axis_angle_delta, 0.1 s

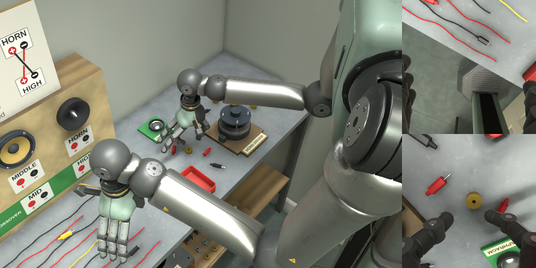R 468 -231 62, 0 -1 -100, 80 60 0, 36, tips 0 -28 145, 23 98 133, 0 26 146, -23 96 134. L 501 194 201, 0 0 -100, 0 -100 0, 126, tips 0 76 145, 23 -74 147, 0 -74 147, -23 -74 147. Base. Camera 226 616 1001, 17 -67 -72, -97 -25 1

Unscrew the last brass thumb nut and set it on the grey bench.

right position: -1.0 -1.6 3.5; rotation: 0.00 0.01 -1.00 9.5; gripper: 3.5; thumb: 0.0 0.0 0.0; index: 0.0 0.3 -0.3; middle: 0.0 -0.1 0.0; ring: 0.0 0.6 -0.5
left position: 0.0 0.0 0.0
base: 0.0 0.0 0.0
